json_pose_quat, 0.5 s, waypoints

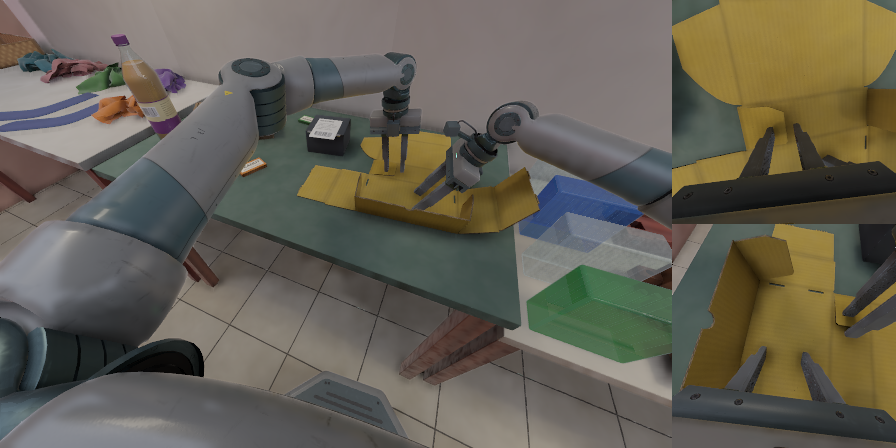R 645 -55 18, 0 44 -90, 100 1 0, 64. L 764 30 26, 0 -17 -99, 0 -99 17, 36. Base. Head 17 49. Camera 127 22 465, 62 19 -76, 30 -96 0
{"right": {"position": [0.645, -0.055, 0.018], "rotation": [0.158, -0.686, -0.692, -0.159], "gripper": 0.064}, "left": {"position": [0.764, 0.030, 0.026], "rotation": [0.085, 0.996, 0.001, 0.001], "gripper": 0.036}, "base": [0.000, 0.000, 0.000], "head": [0.301, 0.859]}

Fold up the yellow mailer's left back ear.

{"right": {"position": [0.643, -0.054, -0.001], "rotation": [0.156, -0.684, -0.696, -0.151]}, "left": {"position": [0.767, 0.052, 0.107], "rotation": [0.073, 0.986, -0.150, 0.016], "gripper": 0.056}, "base": [0.000, 0.000, -0.001]}
